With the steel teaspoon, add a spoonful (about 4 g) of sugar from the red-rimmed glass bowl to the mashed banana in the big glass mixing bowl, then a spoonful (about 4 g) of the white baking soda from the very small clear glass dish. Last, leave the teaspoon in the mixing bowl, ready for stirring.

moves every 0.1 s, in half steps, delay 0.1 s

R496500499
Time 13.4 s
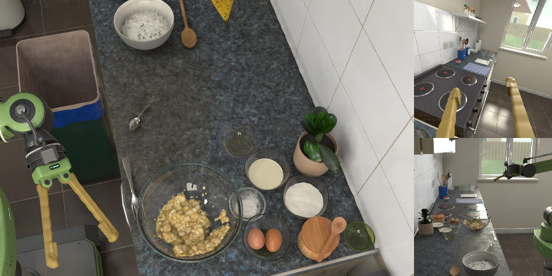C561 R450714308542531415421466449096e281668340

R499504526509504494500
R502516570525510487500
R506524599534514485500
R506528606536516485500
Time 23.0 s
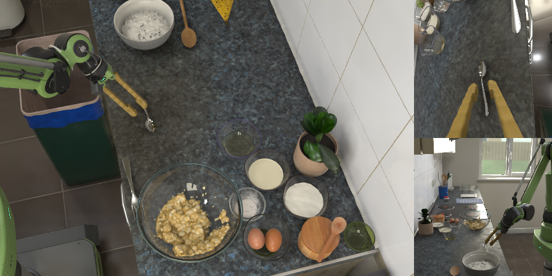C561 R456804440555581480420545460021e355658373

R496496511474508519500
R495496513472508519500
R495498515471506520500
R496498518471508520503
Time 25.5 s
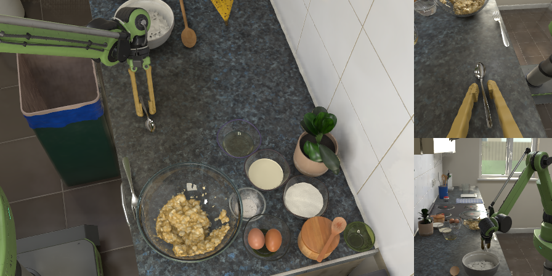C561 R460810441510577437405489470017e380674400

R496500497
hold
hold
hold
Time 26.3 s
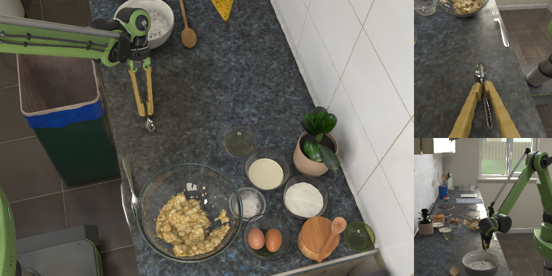C561 R460810441511577437405489470004e380674401

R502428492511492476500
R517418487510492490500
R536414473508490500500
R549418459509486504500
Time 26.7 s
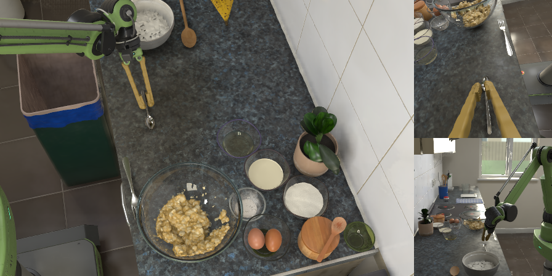C561 R462795438524580445406504465003e370666389

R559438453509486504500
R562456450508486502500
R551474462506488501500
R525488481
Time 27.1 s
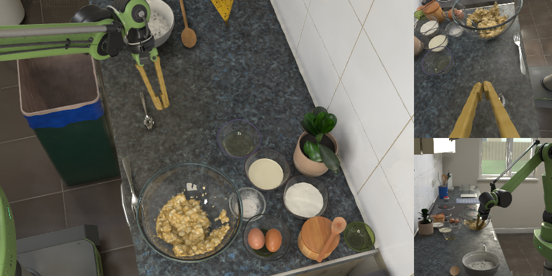C561 R475783428526584453410503456000e365661376

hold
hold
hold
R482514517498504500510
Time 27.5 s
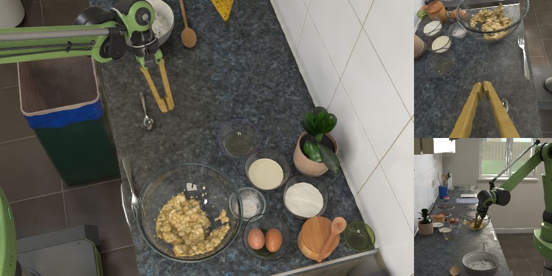C561 R477782427527585454411503455000e364661375

R468530536494510499500
R462536545492512500500
R462536545492512500513
R462536543494512499500
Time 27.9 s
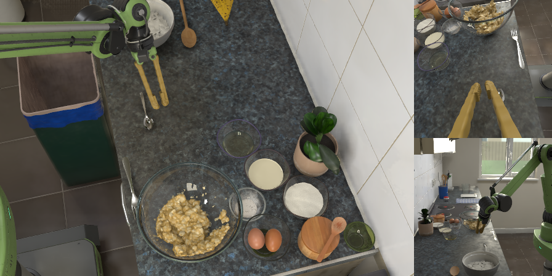C561 R471789434524582448408502461013e368663381

R462536545494512499504
R462536543494512501500
R462536543494512501505
R462536543494510501500
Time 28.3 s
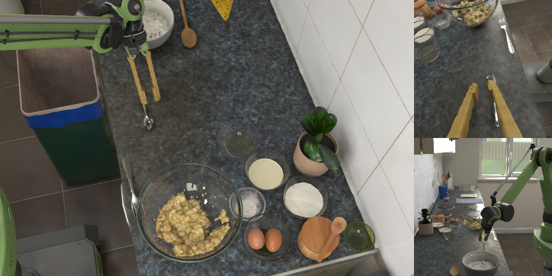C561 R463797444520579442405501469020e372668392

R463532539494510501500
R476520526496508501500
hold
hold
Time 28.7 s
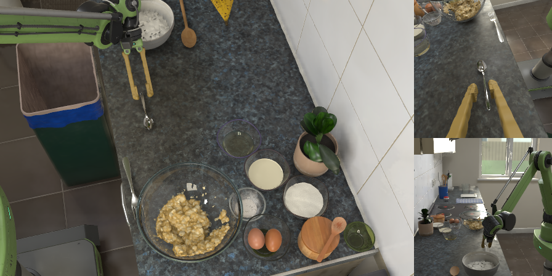C561 R458803451517576438403500474024e375673402

hold
R499510485505498485497
R498522469508498471500
R499524467507498475500
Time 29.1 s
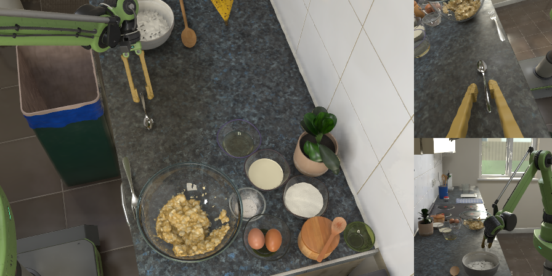C561 R458805449522576440404508474023e375672401

R503522476502500488497
R506518483
R504514489
R502508492
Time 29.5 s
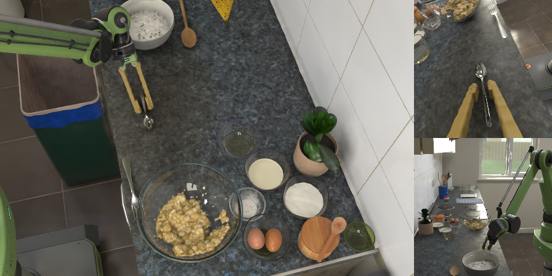C561 R459810444529575441405516474019e374672400

hold
hold
R501504496500500500481
hold
hold
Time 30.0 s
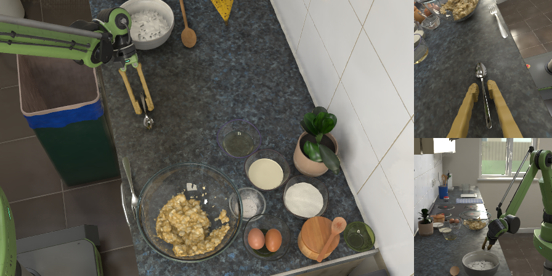C561 R459810443528576441405516474019e374672400

hold
R502504498
hold
hold
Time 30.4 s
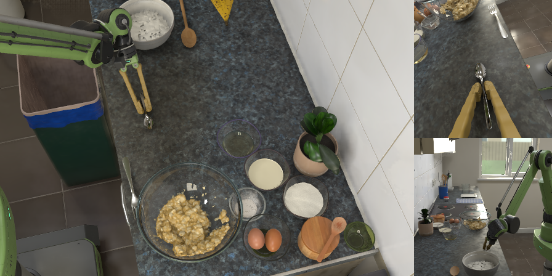C561 R459810443528576441405515474005e375672400

R500488500495498513500
R500472500490496527500
R498456498492494527500
R501442494498492520500
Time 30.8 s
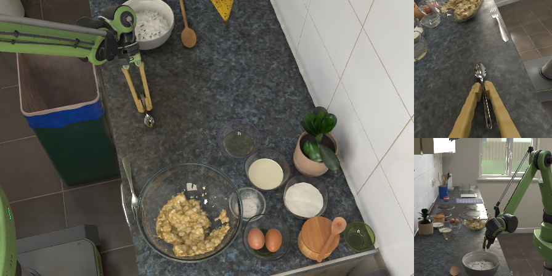C561 R459808443522576439404505473004e376672400

R516424483502490511500
R534416473507488504500
R547424461510488500500
R554438456510486500500
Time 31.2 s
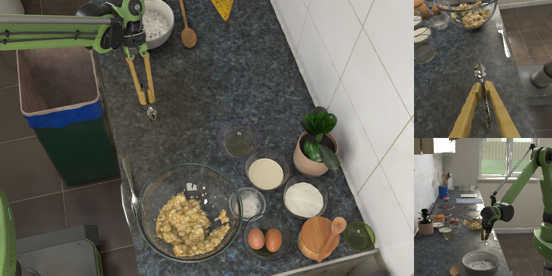C561 R463793440518579441406496466004e371667390

R561456452508486502500
R567466445508484502500
R574472440508482502500
R579474435509482504500
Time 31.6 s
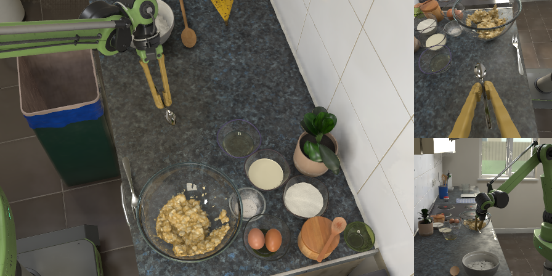C561 R477783429521584450410496456004e368662378

R583478434509482504500
R587482435510484502500
R585484438508486502500
R584490442505486503500
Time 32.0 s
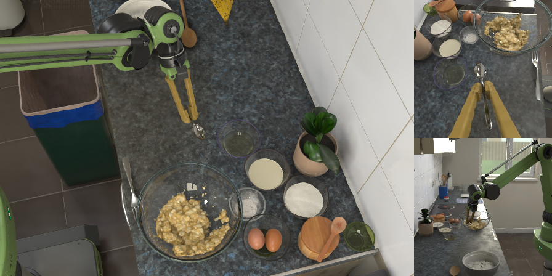C561 R495778415523588459417496445004e370661371

R581494447505488503500
R578496451505488503500
R575498453507490504500
R577500455507490504500
